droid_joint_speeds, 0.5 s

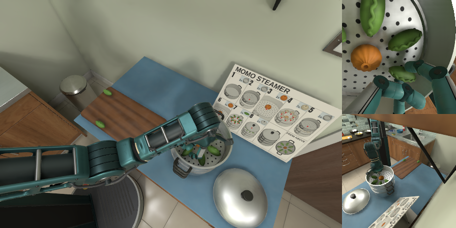R joints 6 42 70 8 -91 161, 584 -53 167, -29 -7 -95, -92 -24 30, 31, tips 0 30 107, 17 10 152, -18 10 153. Torso joints 741. Base. Camera 437 -174 739, 23 44 -87, 90 -44 1

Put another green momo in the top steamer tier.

[0.00, -0.02, -0.07, 0.00, 0.08, -0.01, 0.89, 0.000, 0.000, 0.000, 0.000, 0.000, 0.000, 0.000, 0.000, 0.000, 0.000, 0.000, 0.000, 0.000]
